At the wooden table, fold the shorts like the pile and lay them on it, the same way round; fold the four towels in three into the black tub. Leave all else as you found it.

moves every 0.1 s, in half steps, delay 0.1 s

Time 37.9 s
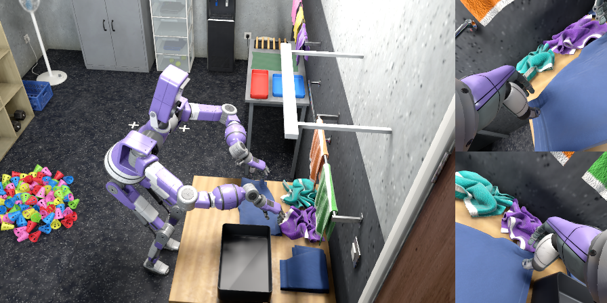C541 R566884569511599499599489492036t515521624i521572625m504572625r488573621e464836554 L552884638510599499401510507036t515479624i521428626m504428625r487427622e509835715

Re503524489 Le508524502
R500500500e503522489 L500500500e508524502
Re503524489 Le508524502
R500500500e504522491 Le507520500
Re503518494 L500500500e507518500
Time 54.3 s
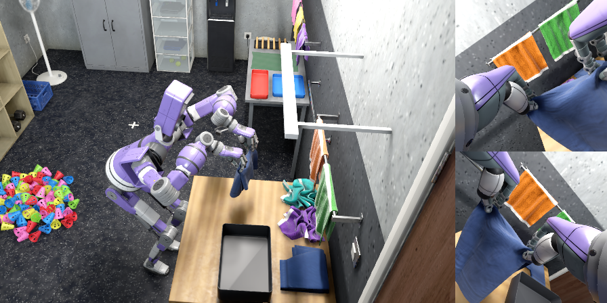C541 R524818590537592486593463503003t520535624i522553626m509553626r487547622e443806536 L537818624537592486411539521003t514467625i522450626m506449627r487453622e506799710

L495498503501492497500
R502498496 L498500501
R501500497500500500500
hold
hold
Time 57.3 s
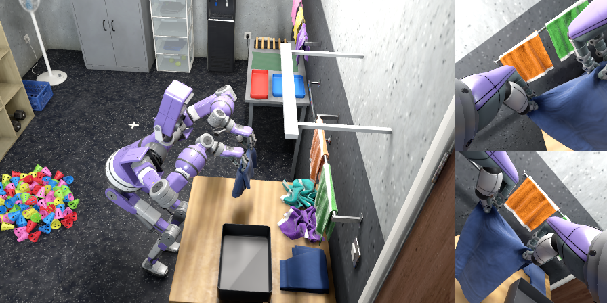C541 R525818589539591488592461508002t520535624i522553626m509553626r487547622e443807532 L536818623539591488410541516002t514467625i522450626m506449627r487453622e505798706

B505471511
B506468512
B506467512
B506466513
B506466513
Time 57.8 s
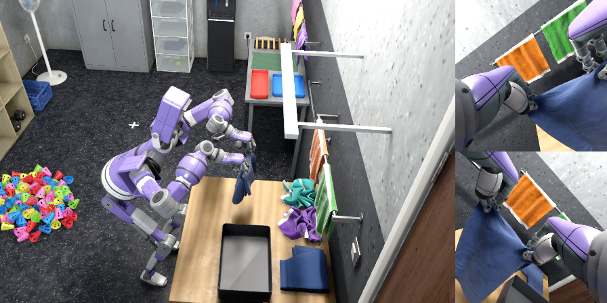C541 R526818578540591490592461512002t520535624i522553626m509553626r487547622e446807517 L535818612540591490410541512002t514467625i522450626m506449627r487453622e500798694

B506468512
B505473510
B504478509
B503484506
B502491504
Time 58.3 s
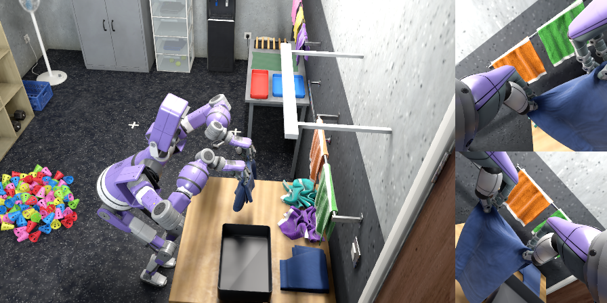C541 R527818568540591491591461515002t521535624i522553626m509553626r487547622e449807505 L535818603540591491409541509002t514467625i522450626m506449627r487453622e497798683

B501496501
B501497501
R502500499 B503494502
B505489503
B507484503
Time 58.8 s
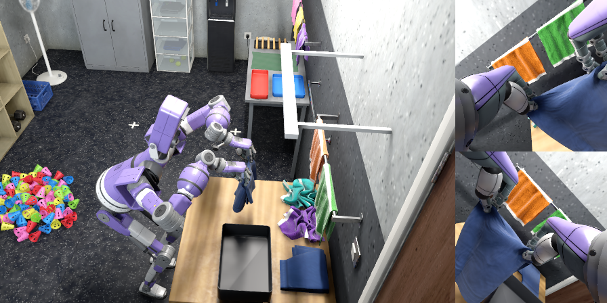C541 R528817566540591491591461516002t521535624i522553626m509553626r487547622e450807502 L535817601540591491409541508002t514467625i522450626m506449627r487453622e497798681

B509480504
B510477506
B512473507
B514470507
B515468508
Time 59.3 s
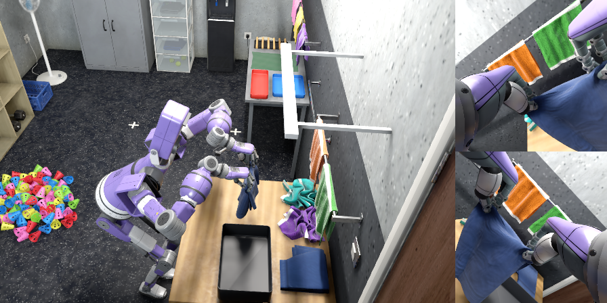C541 R531817555540591492590461518002t521535624i522553626m509553626r487547622e456807489 L538817590541591492409541506002t514467625i522450626m506449627r487453622e499798669

B515467508
B516464509
B517462509
B518461510
B518462509
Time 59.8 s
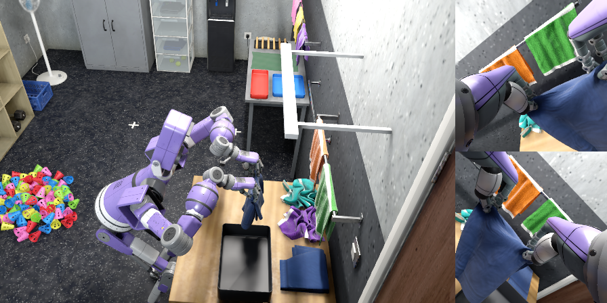C541 R538818539541591494590461521002t521535624i522553626m509553626r487547622e464807471 L543818574541591494409541503002t514467625i522450626m506449627r487453622e501798651

B518461510
B518462509
B518462509
B517464509
B515467508
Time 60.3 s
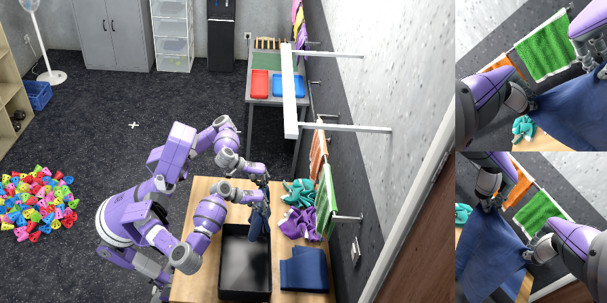C541 R545818522541591495589461524002t521535624i522553626m509553626r487547622e474807451 L550818557541591495409541500002t514467625i522450626m506449627r487453622e505798633

B514468508
B513471507
B512474507
B511477506
B509480505
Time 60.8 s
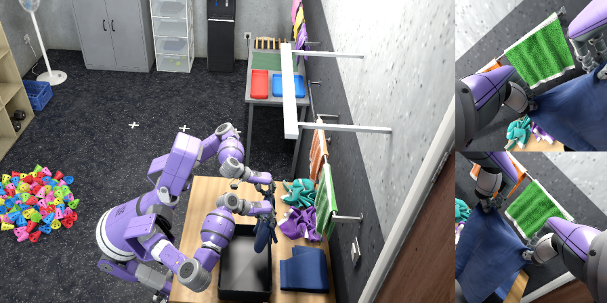C541 R551818509541591496588461526002t521535624i522553626m509553626r487547622e482807437 L555818545541591496409541498002t514467625i522450626m506449627r487453622e508798620

B507485503
B505489502
B503493502
hold
hold
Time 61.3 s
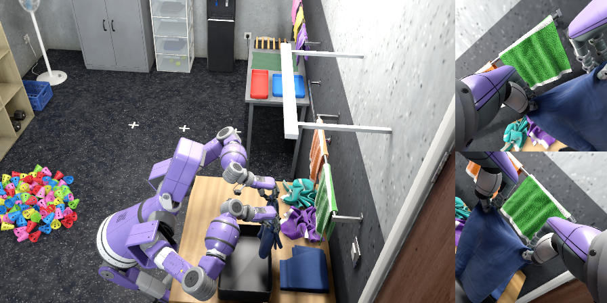C541 R554818504541591497588461527002t521535624i522553626m509553626r487547622e485807432 L557818539541591497409541497002t514467625i522450626m506449627r487453622e509798615

hold
hold
hold
R500500500500500500500 L500500500500500500500
hold
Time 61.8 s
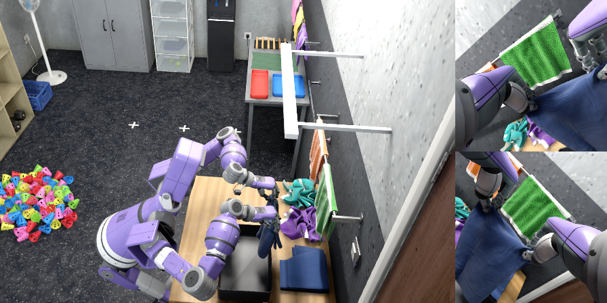C541 R554818504541591497588461527002t521535624i522553626m509553626r487547622e485807433 L557818540541591497409541497002t514467625i522450626m506449627r487453622e509798615

hold
hold
hold
hold
hold
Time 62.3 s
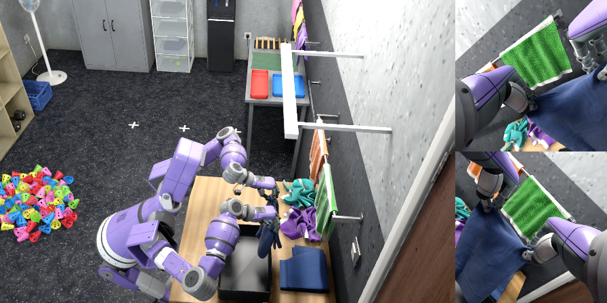C541 R554817504541591497588461528002t521535624i522553626m509553626r487547622e485807433 L557817540541591497409541496002t514467625i522450626m506449627r487453622e509798615

hold
hold
hold
hold
hold
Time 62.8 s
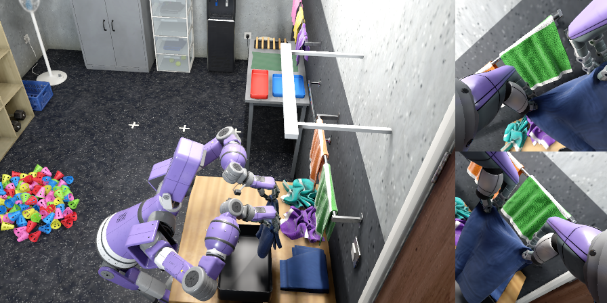C541 R554817504541591497588461528002t521535624i522553626m509553626r487547622e485807433 L557817540541591497409541496002t514467625i522450626m506449627r487453622e509798615

hold
hold
hold
R507508492 L504508495
R511516487501502502500 L510516489501502502500
R518526480502502503500 L516526484502502503500
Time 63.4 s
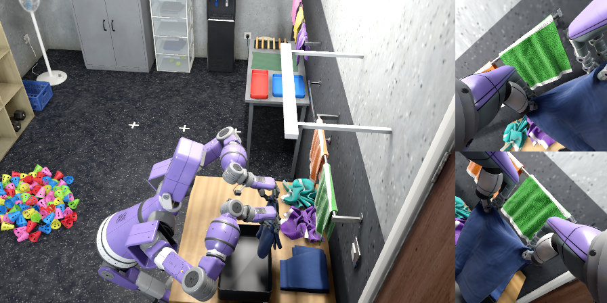C541 R555819503541591497588461527002t521535624i522553626m509553626r487547622e485808432 L558819539541591497409541497003t514467625i522450626m506449627r487453622e510798614

R522532478501502506500 L518532480503502505500
R524536474 L520536479501502506500
R526538473502502503500 L522540478
R525542476503502505500 L523542480500502504500
R525544479501502506500 L522542482503502505500
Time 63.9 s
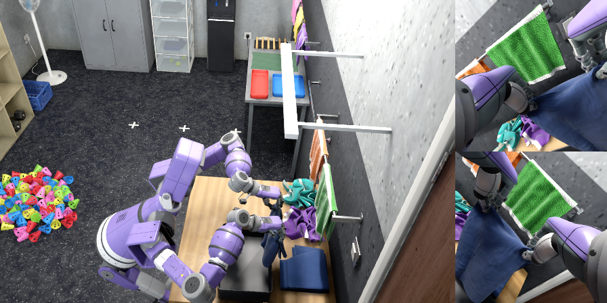C541 R560828497537593498590465526002t521535624i522553626m509553626r487547622e484814429 L563828533537593497407537498003t514467625i522450626m506449627r487453622e514803609

R526544480501502506500 L523542484503502505500e512514484
R525544483 L522544487500502504500e510516489
R524546486502502503500 L522546490500502504500e510518489
R523548489501502506500 L521548492500502504500
R522550490501504506500e505514501 L519550493500502504500
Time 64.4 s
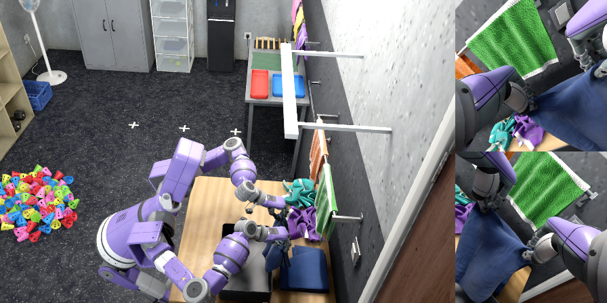C541 R566840494533594498591468525002t521535624i522553626m509553626r487547622e485820429 L568840530533594498406533499002t514467625i522450626m506449627r487453622e517807606

R520552491e504516500 L519550496500502504500
R521552492500504504500e508518502 L519550496502500503500
R521550492e506520503 L520550495502500503500
R523550491502502503500e506520503 L523550496500502504500
R525548492502504503500 L524548498500502504500
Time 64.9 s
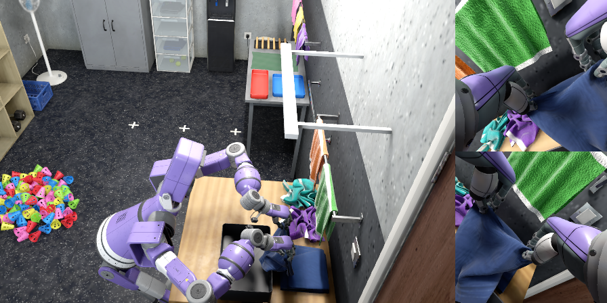C541 R571853492530595499593471524002t521535624i522553626m509553626r487547622e487824429 L574853528530595498405530499002t514467625i522450626m506449627r487453622e520814604

R531542494502504503500 L529542497502502503500
R534544491500504504500 L533544497502502503500
R539536491 L537536497
R542530492501504502500 L542528496499502503500
R547522493 L546522496
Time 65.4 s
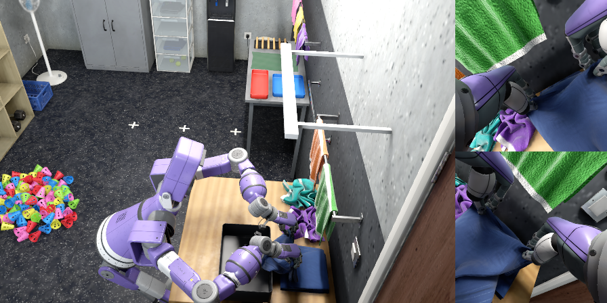C541 R580862491528596499594473521002t521535624i522553626m509553626r487547622e491828433 L582862527528596499404528500002t514467625i522450626m506449627r487453622e522819600

R552520493500504500500 L550518499500502500500
R552520493 L549518497
R549520492500504500500e524504525 L549520497502502499500
R547524493e522504526 L547524498e507512477
R545526494 L546526499500502500500
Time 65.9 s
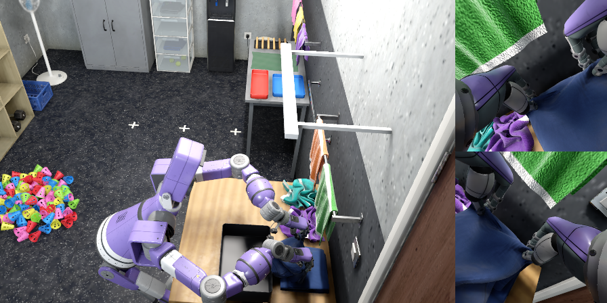C541 R593867490527596499594473519002t521535624i522553626m509553626r487547622e497830439 L595867526527596499404527501002t514467625i522450626m506449627r487453622e524824595

R545530494500502500500 L546526499
R545534494 L543534498
R543534494502504499500 L541534499
R540536493 L541534499
R538538494500504500500 L538536498
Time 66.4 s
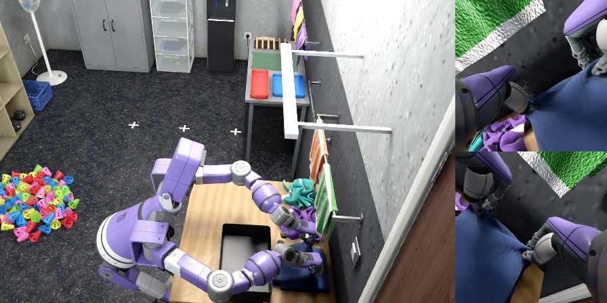C541 R604875489528596499595473518002t521535624i522553626m509553626r487547622e503835447 L606875525527596499404527501002t514467625i522450626m506449627r487453622e525829588

R538540494 L538538498
R536538495501504502500 L535538500501500502500
R530536496 L531534501
R523528496 L523528500
R516524495499502503500 L517522502500502500500
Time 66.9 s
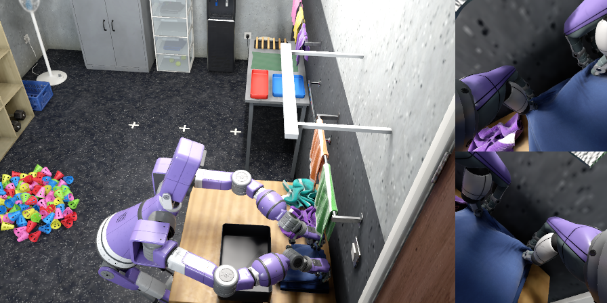C541 R612884489526596499595474516002t521535624i522553626m509553626r487547622e508839456 L614883524526597499403526501002t514467625i522450626m506449627r487453622e524836579

R510514497 L510514501
hold
hold
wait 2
R502508496 L505508501
R507514496 L507514500
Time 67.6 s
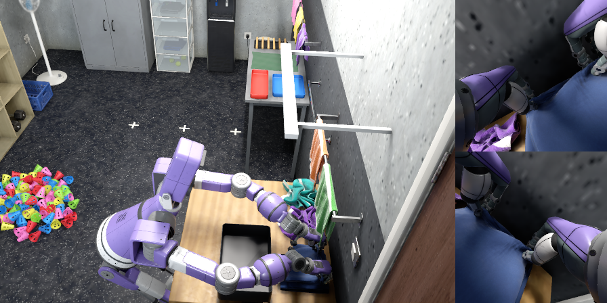C541 R613885489526597499595475516002t521535624i522553626m509553626r487547622e508840458 L615885524526597499403526502003t514467625i522450626m506449627r487453622e524837577

R509518495 L508518498
R506518494 L509518499
R504514495
hold
hold
